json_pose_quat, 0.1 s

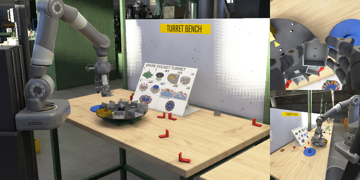R 324 319 1016, 0 0 -100, -28 96 0, 55, tips 0 -39 176, 30 31 177, 0 40 178, -30 39 178. Base. Camera 597 -1514 1450, -5 97 -23, 100 4 -3
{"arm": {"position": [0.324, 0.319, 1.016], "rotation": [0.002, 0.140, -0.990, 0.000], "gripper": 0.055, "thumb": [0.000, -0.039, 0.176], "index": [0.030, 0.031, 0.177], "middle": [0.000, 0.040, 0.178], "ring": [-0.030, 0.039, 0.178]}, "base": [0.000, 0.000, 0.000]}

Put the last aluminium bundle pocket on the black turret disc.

{"arm": {"position": [0.324, 0.319, 1.017], "rotation": [0.001, 0.140, -0.990, 0.001], "gripper": 0.040, "thumb": [0.000, -0.028, 0.174], "index": [0.030, 0.032, 0.178], "middle": [0.000, 0.030, 0.177], "ring": [-0.030, 0.030, 0.177]}, "base": [-0.043, 0.002, -0.104]}
